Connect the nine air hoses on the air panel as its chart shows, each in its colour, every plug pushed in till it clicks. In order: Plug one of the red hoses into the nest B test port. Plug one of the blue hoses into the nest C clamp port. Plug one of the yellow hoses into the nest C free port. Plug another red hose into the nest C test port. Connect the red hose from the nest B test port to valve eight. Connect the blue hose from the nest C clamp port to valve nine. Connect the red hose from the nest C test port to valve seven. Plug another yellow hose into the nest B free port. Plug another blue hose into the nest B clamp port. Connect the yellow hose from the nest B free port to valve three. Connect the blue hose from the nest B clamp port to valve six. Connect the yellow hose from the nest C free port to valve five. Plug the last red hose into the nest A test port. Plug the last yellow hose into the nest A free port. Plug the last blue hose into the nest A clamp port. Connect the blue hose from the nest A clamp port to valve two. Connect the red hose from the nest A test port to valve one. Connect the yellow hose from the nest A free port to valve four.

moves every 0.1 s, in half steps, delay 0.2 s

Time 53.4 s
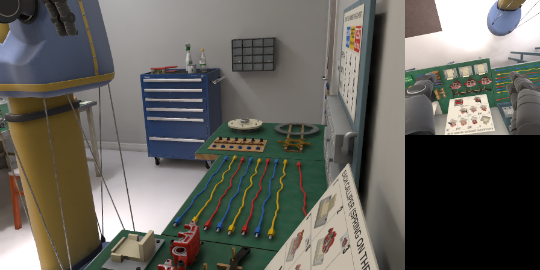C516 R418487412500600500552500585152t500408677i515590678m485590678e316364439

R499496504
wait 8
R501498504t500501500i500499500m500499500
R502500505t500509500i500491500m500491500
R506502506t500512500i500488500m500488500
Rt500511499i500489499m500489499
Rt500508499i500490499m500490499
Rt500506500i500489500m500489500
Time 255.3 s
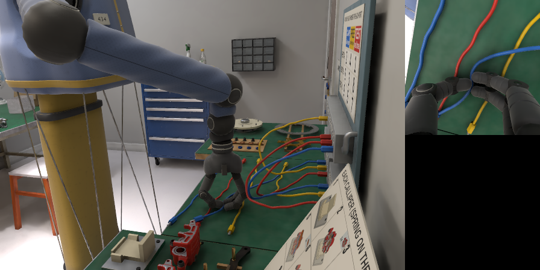C516 R512620470500600497600500500000t500487658i515508660m485508660e430490419

R511488523500532500500e517506511
R510490525500532500500
R512492526500532500500
R514496526500532500500
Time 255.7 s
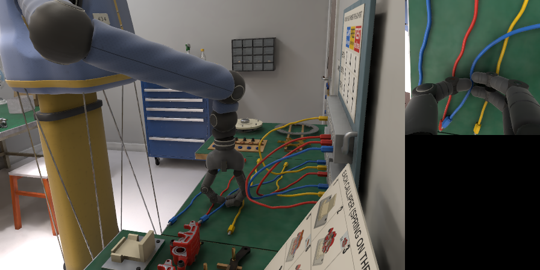C516 R514618473499600497598500479000t500487658i515507660m485508660e433491421

R515500529498532499500
R514504531498530499500
R512506526500522500500
R506504517500514500500
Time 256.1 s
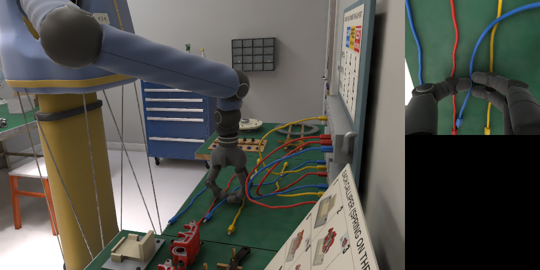C516 R517618479499600497590500457000t500487658i515507660m485508660e437494424

R503500510500508500500
hold
hold
hold
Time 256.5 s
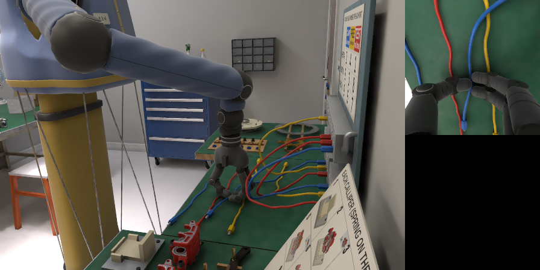C516 R518619482498600497586500448000t500487658i515507660m485508660e439496425

Rt500504498i500497498m500497498
Rt500500499i500502499m500502499
Rt500496500i500508500m500507500
Rt500494500i500509500m500508500
Ri500508500m500507500
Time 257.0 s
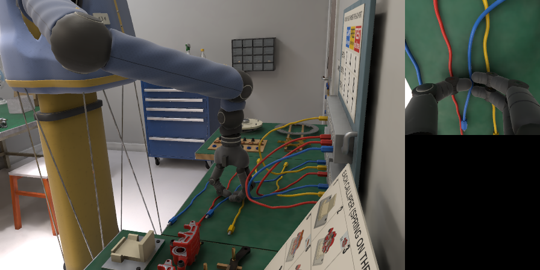C516 R518619482498600497586500448001t500486658i515509660m485510660e439496425

Ri500504500m500503500
hold
hold
R499498502
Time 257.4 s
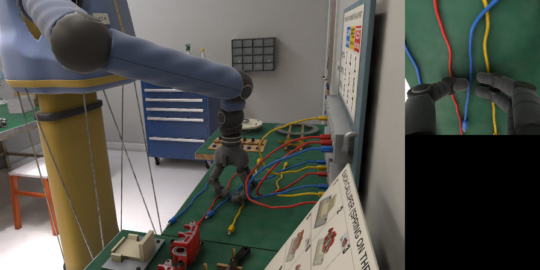C516 R518619482498600497586500448014t500481658i515517660m485517660e439496425

R499500502
R496502499
R494500494
R488498485e488494491
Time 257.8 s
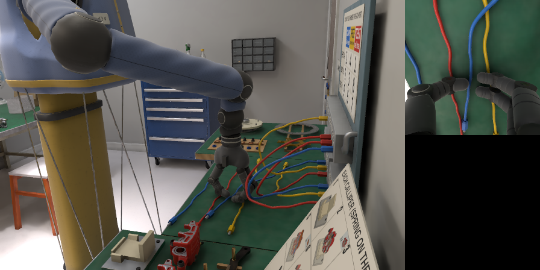C516 R518620482498600497586500448014t500481658i515518660m485517660e439496425

R485498476e483492488
R483498470
R481498472500502500500
R482498472
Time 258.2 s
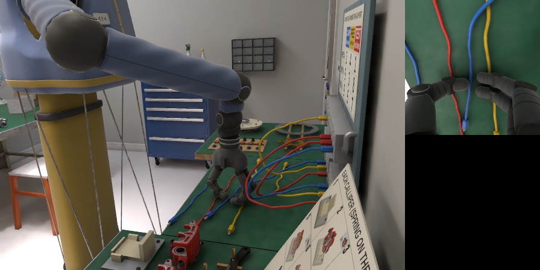C516 R516620477498600497586500448014t500481658i515517660m485517660e435494423

R482498472500502500500
R482498472500502500500
R484498473500504500500
R487498478
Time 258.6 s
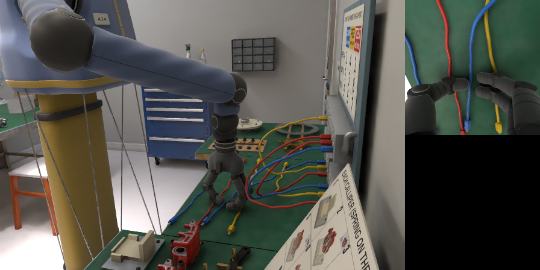C516 R513620471498600497585500447014t500481658i515517660m485517660e429494420

R490498486
R495498492
hold
Rt500500501
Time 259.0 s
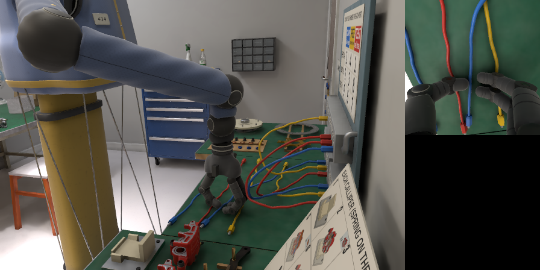C516 R510620466498600498584500446014t500481658i515517660m485517660e426493418

hold
hold
R496498494
R492498486498496499500e493492495
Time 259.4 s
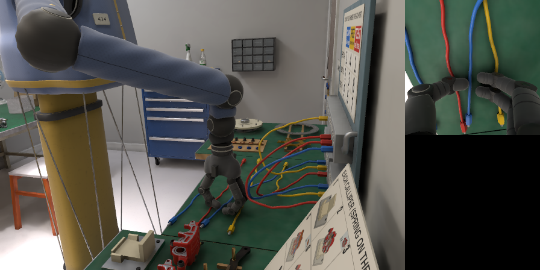C516 R510620466498600498584500446014t500481659i515517660m485517660e426493418

R489498479498492499500
R486496474500490500500
R483498470500490500500
R485498471500490500500
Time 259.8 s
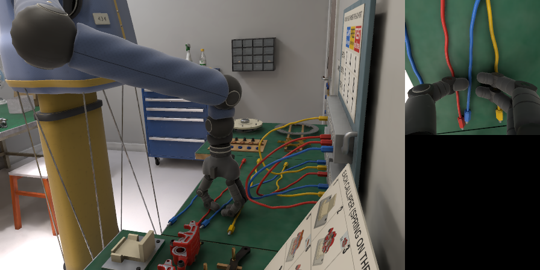C516 R508620462498600497586500449014t500481659i515517660m485517660e423491416

R484498473500492500500
R486500474498492499500t500500499
R490502481
R495502490
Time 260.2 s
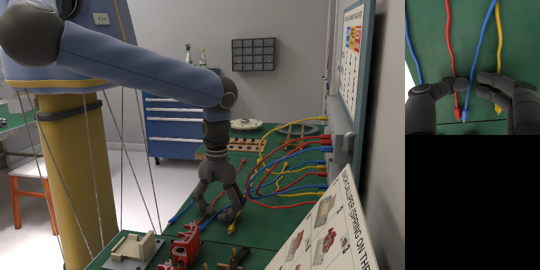C516 R505620455498600497589500455014t500481659i515517660m485517660e419490414

R498500495
Rt500500501
R498500499
hold
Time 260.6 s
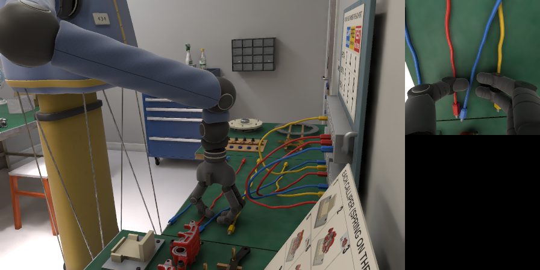C516 R505620454498600497590500455013t500481658i515517659m485517660e418490414

Ri500501501
R497500501500500500500
R494498498502506501500
R491498495503512503500t500499501i500501502
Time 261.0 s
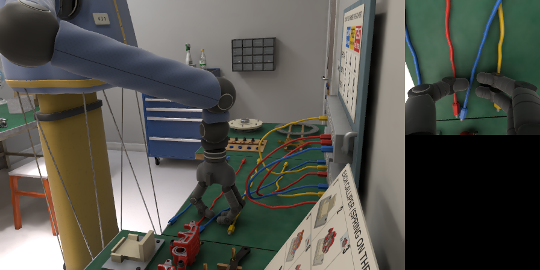C516 R505620454498600497589500455013t500482658i515517660m485517660e418490414

R488496491504520506500
R484494490504524508500
R481494487504518506500e493494495
R481496482503510503500e491492495
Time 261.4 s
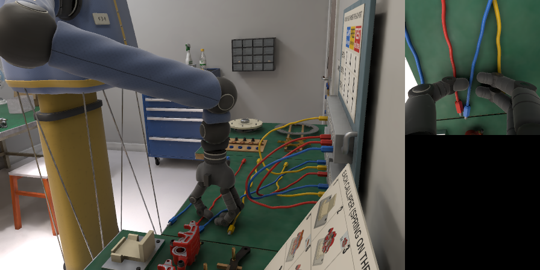C516 R503620451494600500583505444014t500481659i515518661m485517660e417491414

R483498483501502503500e487498495
R484500486499498502500i500500499
R489504490
R493506495500498500500
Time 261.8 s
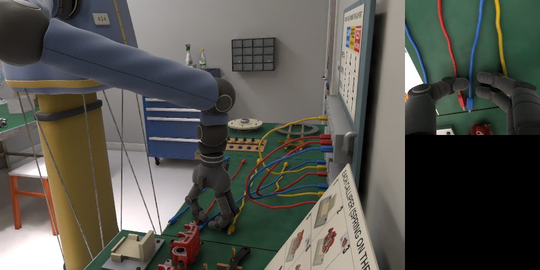C516 R499620448492600502581507441014t500481659i515518661m485517660e414489412

hold
hold
Rt500505499i500497501m500496500
Ri500496501
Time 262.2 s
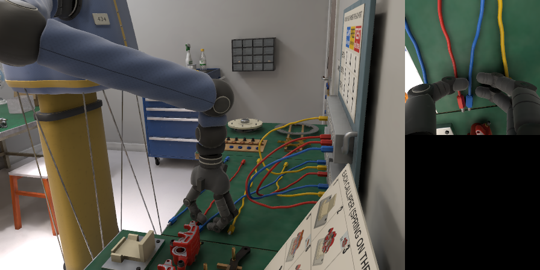C516 R499620447493600502581507442014t500481659i515517659m485517660e413489412

Rt500505500m500495501
Rt500504500i500496501m500495500
Rt500504500i500496501m500495500
Rt500504500i500496501m500495500
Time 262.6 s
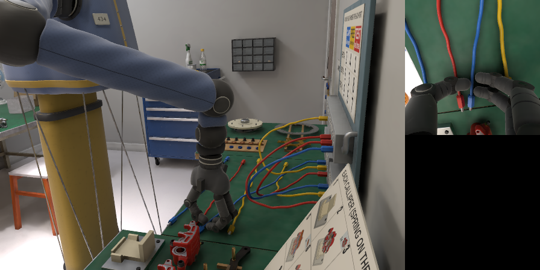C516 R499620446493600502581507442004t500486659i515513659m485512660e413489412

Rt500505500i500496501m500495500
Rt500500499i500495500m500494499
Ri500495500m500494499
Ri500494500m500499499
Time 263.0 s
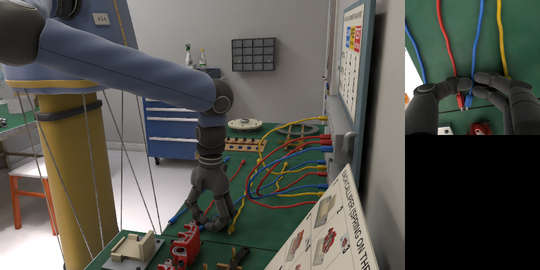C516 R499620446493600502581507442001t500487660i515512661m485510661e413489412

hold
Ri500494500m500500499
hold
hold
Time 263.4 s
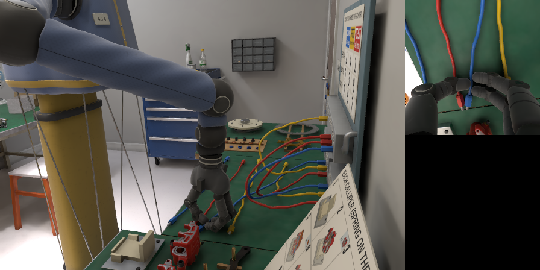C516 R499620446493600502581507442001t500485659i515509660m485509661e413489412

Rt500503499i500499499m500498499
Rt500505497i500497498m500496498
R496504505t500506496i500496497m500495497
Ri500495498
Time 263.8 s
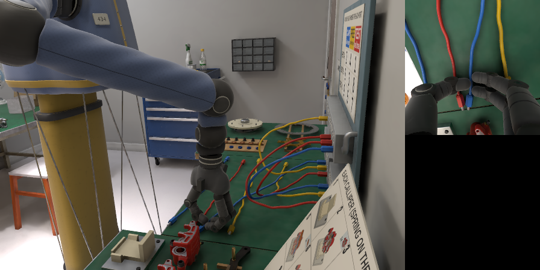C516 R499620446493600502581507442001t500486659i515508660m485509661e413489412

hold
R496498505
R496492505498500499500
R496482505499500497500
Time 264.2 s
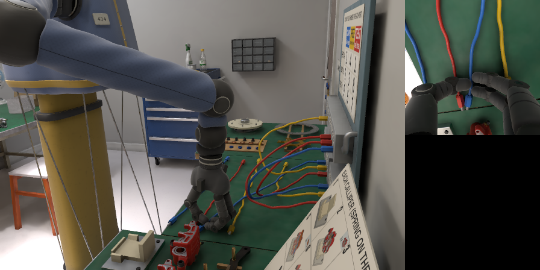C516 R499620446493600502581507442000t500486658i515508660m485509660e413489412

R499470504498500493500
R499460504498500493500
R499458504498500493500
R501464503500500494500
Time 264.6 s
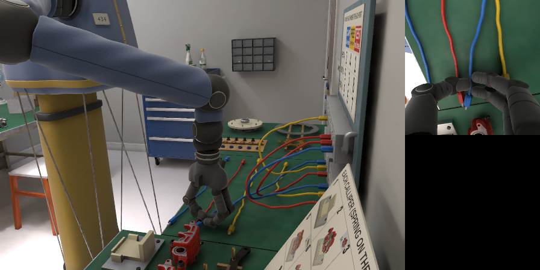C516 R498615447496600501581503442000t500486658i515508660m485509660e409487410

R499474502499500496500
R499484502
hold
hold
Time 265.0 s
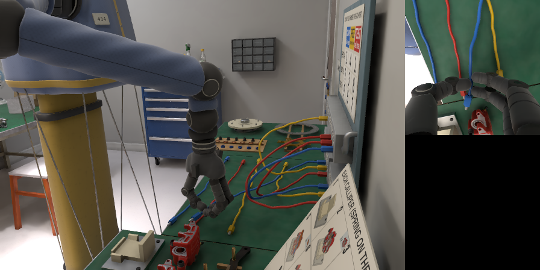C516 R498610447500600500581500442000t500486658i515508660m485508660e406485409

hold
R494484511500490500500
R488468521498480499500e495484496
R488442538496464499500e500468494
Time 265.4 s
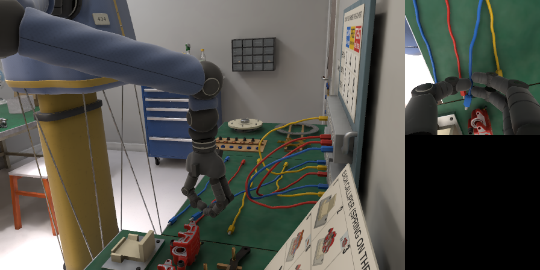C516 R498609447500600500583501444000t500486658i515508660m485508660e406484409

R493422553496448499500e510460495
R516412557496440501500
R539412557495436502500
R561418554494434504500
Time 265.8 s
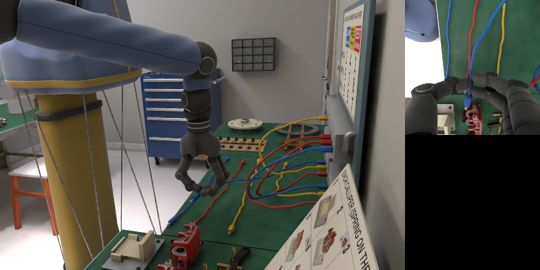C516 R498594456502600498597498475000t500486658i515508660m485508660e408476408

R576422549494434504500
R584424545496436505500e595458532
R589426543494436504500e595456537
R593430542494436504500e592454540
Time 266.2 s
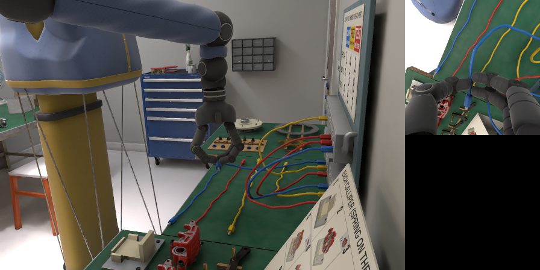C516 R513578466501600495597500523000t500486658i515508660m485508660e426468413

R593436542494436504500e592458546
R597440538494438504500e590462550
R600448534494438504500e589452554
R600466528494436504500e588434562
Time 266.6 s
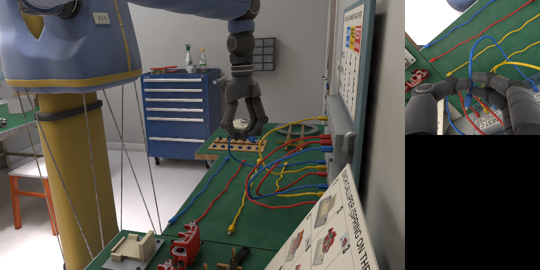C516 R533564475501600492576504565000t500486658i515507660m485508660e446458423

R604474519494436504500e588400573
R597502503494438506500e584406580
R586518487494444504500e571426575
R561524480495458502500e547468551
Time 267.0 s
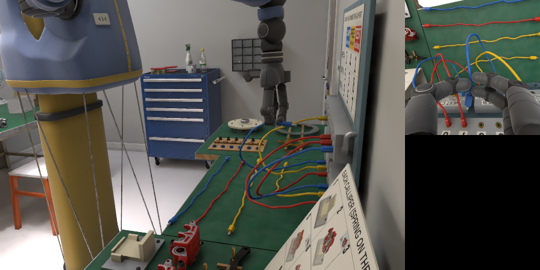C516 R555561478501599489537510592000t500486658i515507660m485508660e465440439

R535520481496474499500e525494526
R519514488498488499500e514508514
R515506493
R513500500
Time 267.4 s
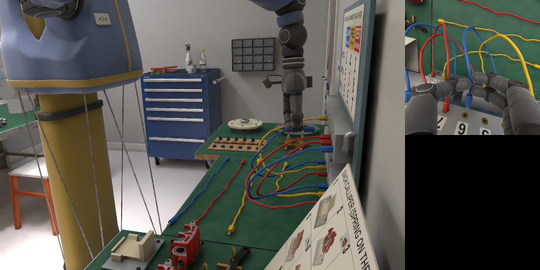C516 R565565474502599487516513598000t500486658i515507660m485508660e472435447

hold
R501498504
R499498502501500498500
hold
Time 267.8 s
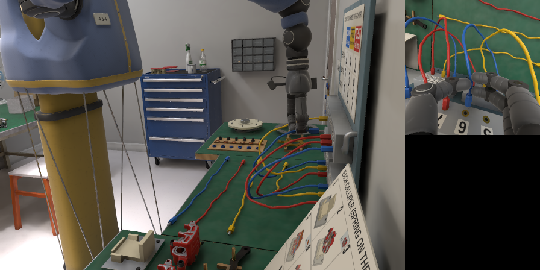C516 R567565474502599487516513598000t500486658i515507660m485508660e474436449

hold
hold
hold
R505498504499504497500
R511498504497508497500
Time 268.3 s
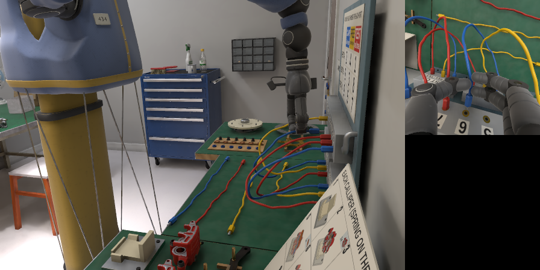C516 R567566473502599487516512598000t500486658i515507660m485508660e473436448

R512498502
R511498500
R507496498
R506496500
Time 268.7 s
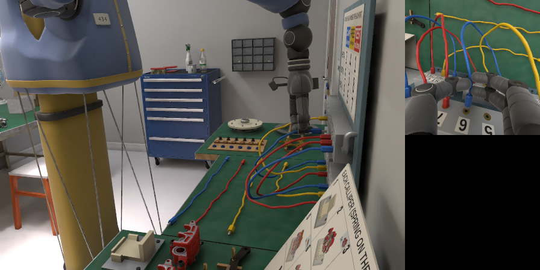C516 R570566473503599486520513597000t500486658i515507660m485508660e475437449

R506496500
R504496499
R502496501
hold
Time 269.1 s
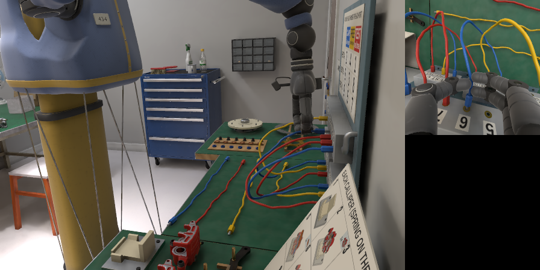C516 R571566473503599486520513597000t500486658i515507660m485508660e475437450

hold
R508498501
R517500500
R522500497
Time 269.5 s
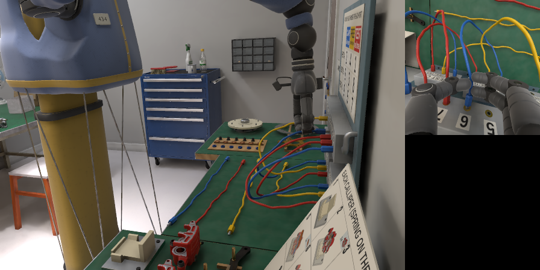C516 R572566473503599486520513597000t500486658i515507660m485508660e476437451

R525498496
R526498499
R527498497
R523498496t500504498
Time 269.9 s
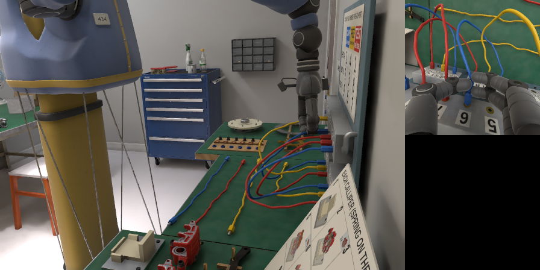C516 R576566472503599486520513597000t500488658i515508661m485507659e478439453

R517494495
hold
hold
R514494497
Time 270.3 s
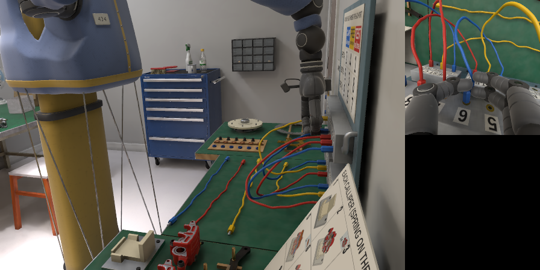C516 R577567472503599486520513597000t500489657i515509662m485508659e479440454

Rm500496499
hold
hold
R506494500
